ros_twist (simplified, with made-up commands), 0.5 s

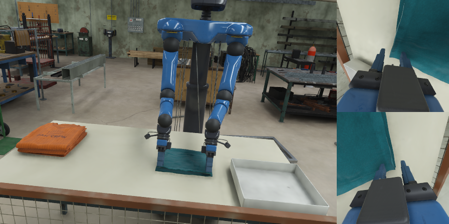R 701 -194 37, 43 -1 -90, 90 -4 43, 44. L 711 54 36, 43 -2 -90, -90 4 -43, 44. Base. Camera 1819 -109 736, -94 -5 -35, -8 99 6

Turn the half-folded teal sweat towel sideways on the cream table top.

right_twist: {linear: {x: 0.016, y: -0.001, z: 0.065}, angular: {x: 0.00, y: 0.02, z: 0.00}}
right_gripper: {position: 0.044}
left_twist: {linear: {x: 0.017, y: -0.001, z: 0.066}, angular: {x: 0.00, y: 0.01, z: 0.00}}
left_gripper: {position: 0.044}
cmd_vel: {linear: {x: 0.000, y: 0.000}, angular: {z: 0.000}}
